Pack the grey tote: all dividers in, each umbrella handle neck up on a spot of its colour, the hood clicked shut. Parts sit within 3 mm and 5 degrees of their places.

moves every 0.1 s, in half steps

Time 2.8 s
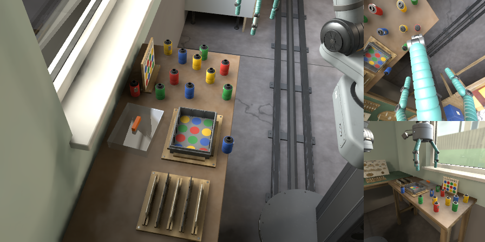C551 R566684514500600499518501598128e594579472

hold
R500504500
R500514500e500514500
R500528500e500530500
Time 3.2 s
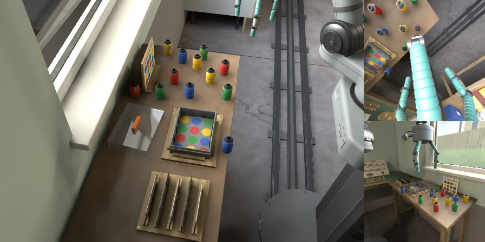C551 R566686514500600499518501598128e594580472

R500540500e500540500
R500550500e498544502
R500552500e498546504
R500546500e500544502
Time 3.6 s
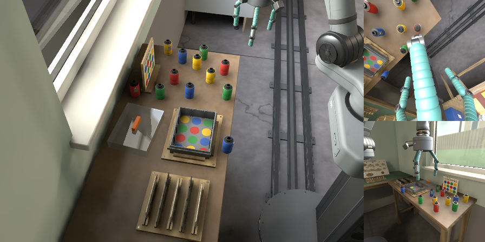C551 R566697514500600499518501598128e593590473

R500542500e500542500
R500540500e500542500
R500540500e500540498
R500540500e500540500
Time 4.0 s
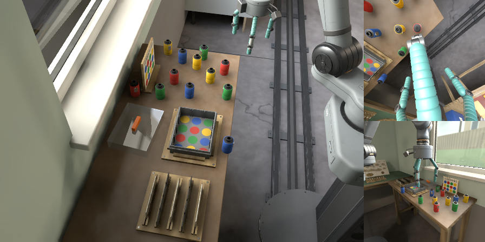C551 R566706514500600499518501598128e593599473

R500538500e500538498
R500538500e500540498
R500540500e502540500
R500534500e502538498
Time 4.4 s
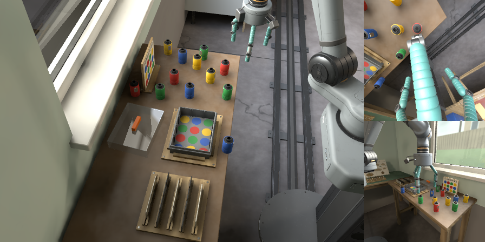C551 R566715514500600499518501598128e593608473

R500524500e503532494
hold
hold
hold
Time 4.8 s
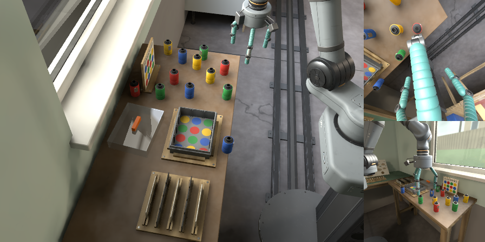C551 R566717514500600499518501598128e594612472

hold
hold
R490504475500502500460
R479506448500506500460
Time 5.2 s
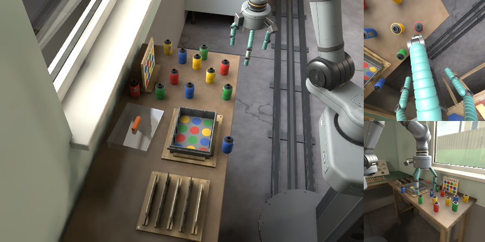C551 R565718510500600499519501598128e593611471

R467506423500508500460
R461506407500508500500
R459508399500510500500
R457510399500510500500
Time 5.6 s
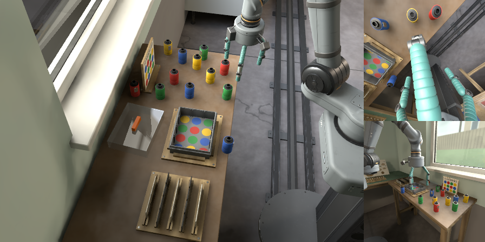C551 R556719490500600500527500596124e589608458

R457510401498510500460
R459510399498510500460
R459508399498510500460
R457508399498510500460
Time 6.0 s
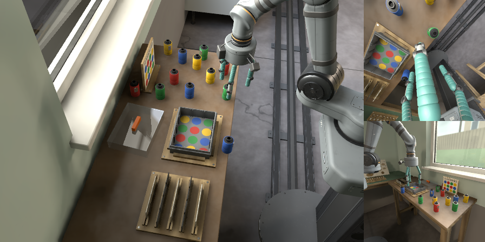C551 R547721468500600500534500594091e584607446

R457508399498510500460
R459510399498510500460
R459508399498510502460
R459508399498510502460
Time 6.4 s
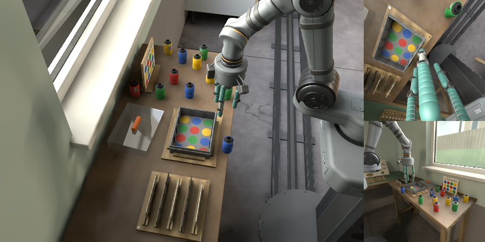C551 R538723446500600500541500591054e578606433

R459508399500510500462
R459510399500510500500
R457510399498510500500
R459508401498510502500
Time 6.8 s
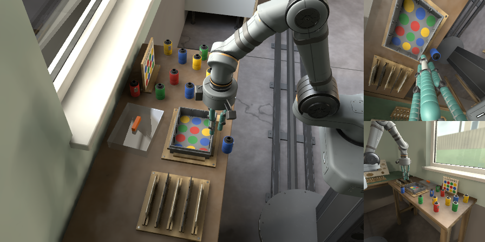C551 R529725424501600500548500588021e570608420

R459508399498510502500
R459508399498510502500
R459508399498510500500
R457508399500510500500
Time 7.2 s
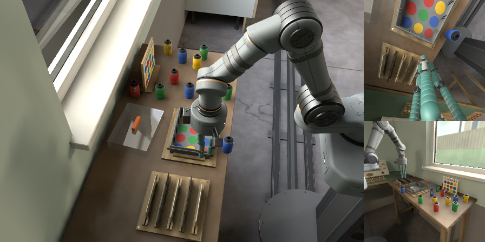C551 R520727402501600500555500583021e563611407

R457508399500510502500
R459508399498510502500
R459508401498510502500
R459512401498510502500
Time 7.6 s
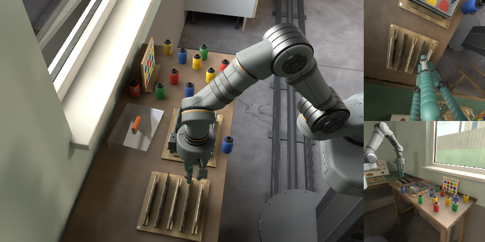C551 R511729379500600500562499579021e556616393

R461524407498508500500
R467540419500506500500
R477548450500504502500
R490548481
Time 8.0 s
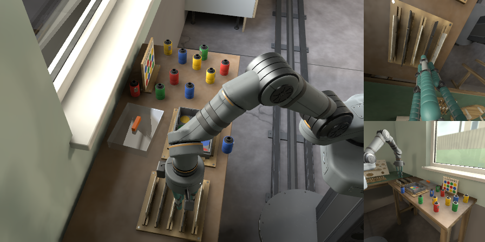C551 R505738365501600501565499576021e548626381

R496528500
R498508504
R500500502
hold
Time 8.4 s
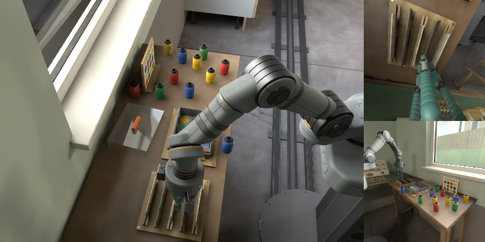C551 R505740365500600500565500576021e547627380

R502502502
R505508508
R509514511
R507520509
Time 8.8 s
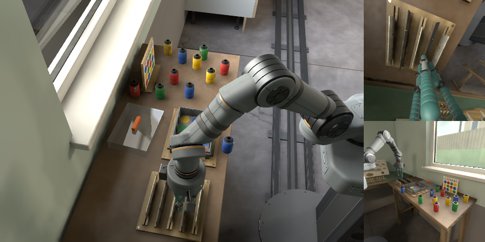C551 R506742366500600500565500576021e547627381

R502524504
R500528500
R500528498
R500520500
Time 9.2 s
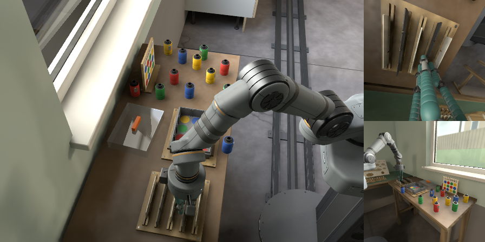C551 R507748367500600501565499576021e544630380

R500508500498500500479
hold
R502498500
hold
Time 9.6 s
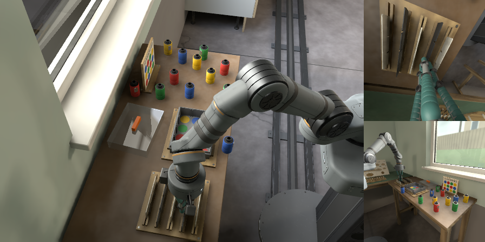C551 R507748367500600500565500576009e544631381

hold
hold
R502496500
R502476500
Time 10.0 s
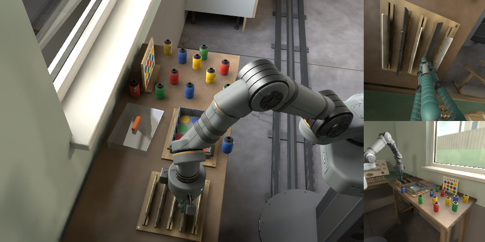C551 R507748367500600500565500576007e544630381

R502452504
R506432524
R508428549
R513450577
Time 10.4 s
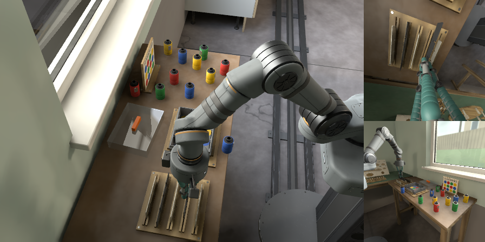C551 R508733374499600499565501576007e551622386

R517478597
R518496605
R518504605502500500500
R520506605
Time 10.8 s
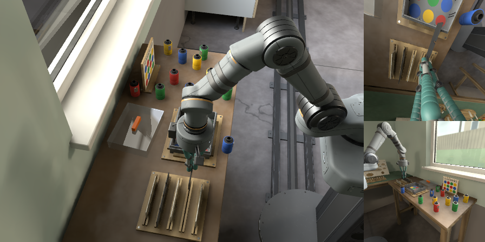C551 R512733396500600499565501576007e554617400

R520506605
R520506607
R520506605
R519506603
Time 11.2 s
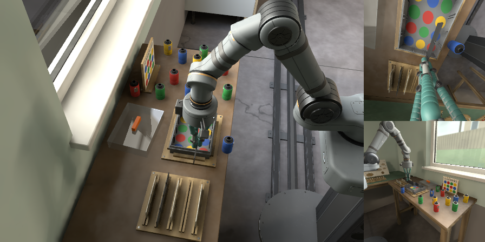C551 R516734419499600499565501576007e555615415

R519506599
R515504579
R509502555
R505502528
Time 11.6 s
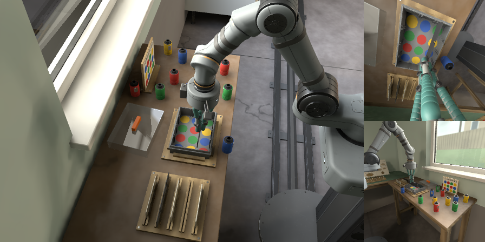C551 R519735435500600499565501576007e557616426

hold
R500500500
hold
hold
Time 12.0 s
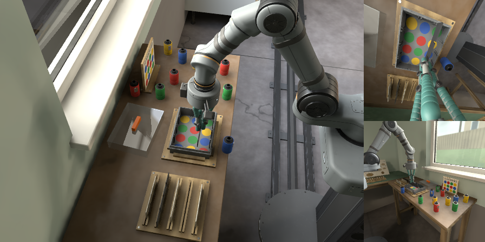C551 R519735435500600500565500576007e557616427

R498508498
R496518498
R498520498
R500518500500498500500
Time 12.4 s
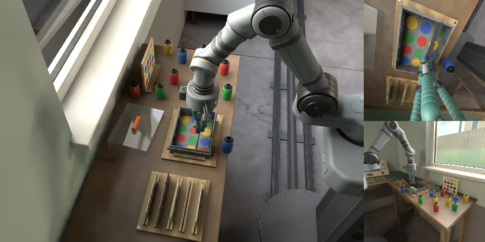C551 R519738435500600500565500576007e554617427

R500524500
R500534500
R500536500
R500532500
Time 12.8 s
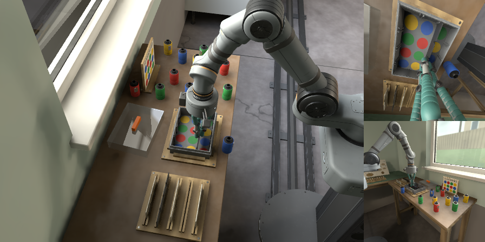C551 R519745435500600500564500577007e550621428

R500520500
R500508500500500500510
R500502500500500500507
hold
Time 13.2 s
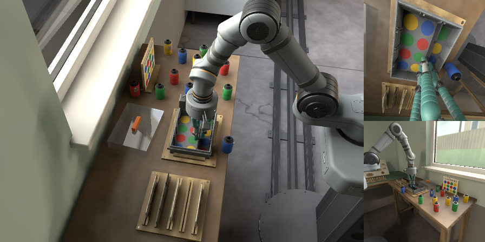C551 R519747435500600500564500577015e548623428

hold
hold
hold
hold
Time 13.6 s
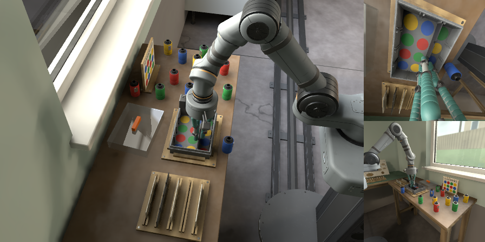C551 R519747435500600500564500577014e548623428

R500474500
R497452494
R483450465
R468464433
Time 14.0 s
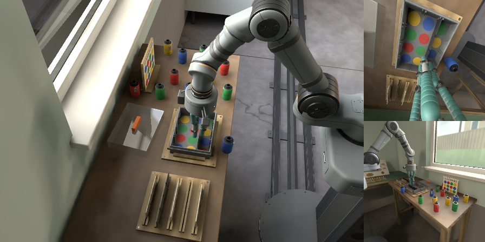C551 R516738430500600499564501577014e552618425

R456482412
R455496406
R455502406
R455502406500500500507
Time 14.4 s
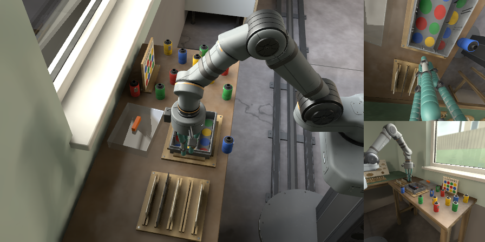C551 R506737410501600500564500577014e548621412

R455502404
R455502404
R453502406
R453504406
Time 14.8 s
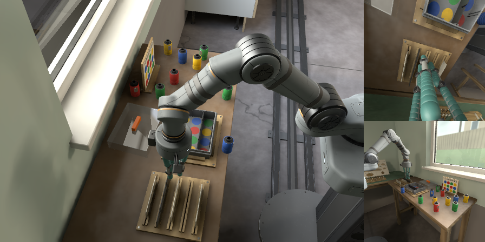C551 R496738389501600501564499577021e543627398

R455504406
R458508409
R466522431
R478538456498502502500
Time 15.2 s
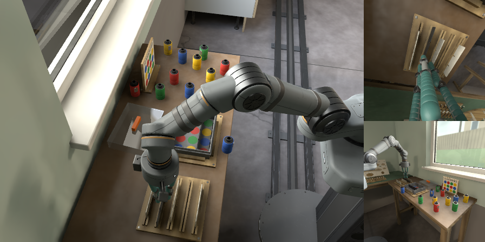C551 R489740372501600501564499577021e538637386

R488544483
R496540496
R498524502
hold
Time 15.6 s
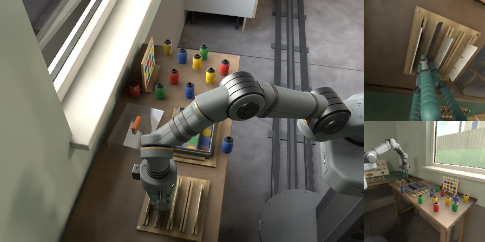C551 R488749370500600500565500576021e535642384

hold
R500498500
R500500500500498500479
R500500500
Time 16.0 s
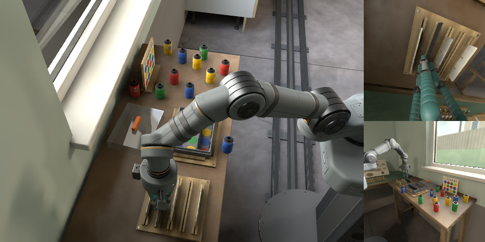C551 R488748370500600500564500577019e535642384

R502498500
hold
hold
hold
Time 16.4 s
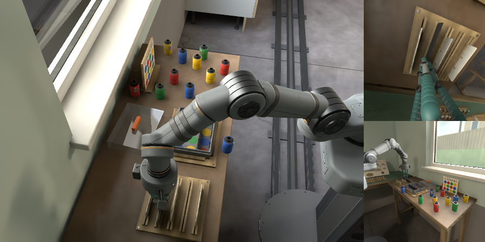C551 R488748370500600500564500577008e535642384

R500496498
R500476500
R502450504
R508432523
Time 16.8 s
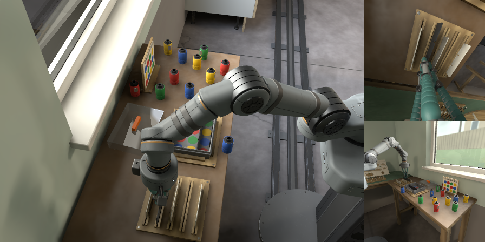C551 R488743370500600500564500577007e537639385

R516428549
R523450576
R527478596
R529496602
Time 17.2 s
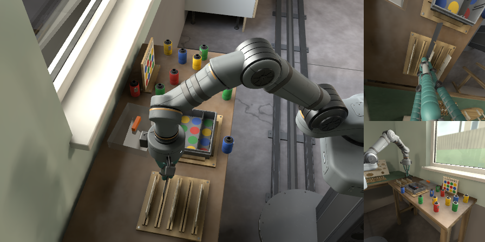C551 R492732385500600500564501577007e543628395

R529504602
R531506602
R531506602
R531506602
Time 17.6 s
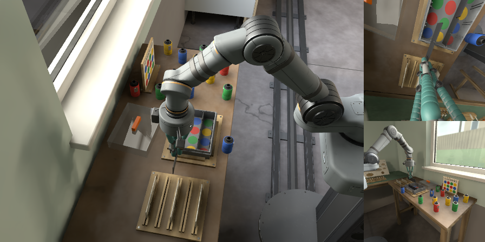C551 R500733410500600499564501577007e546623409

R529506602
R529506600
R529504598
R523504580502500500500
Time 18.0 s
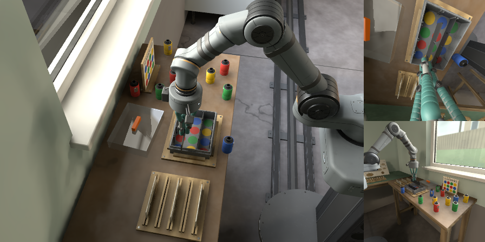C551 R506734432500600499564501577007e549621423

R517504555
R508502525
hold
R500500500
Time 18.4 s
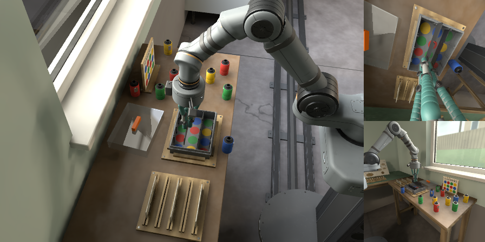C551 R508735437500600500564500577007e550621428

hold
hold
R500508498
R500518498
R500522498
